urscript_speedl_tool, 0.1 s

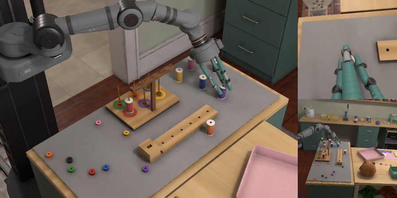R 274 1076 1246, 48 79 -38, -22 -31 -92, 33. Camera 1136, -1 67 74, 100 2 0

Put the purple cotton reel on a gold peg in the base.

speedl(in_tool([0.024, 0.024, -0.052, 0.00, 0.00, 0.00]), a=5)
rq_move(197)
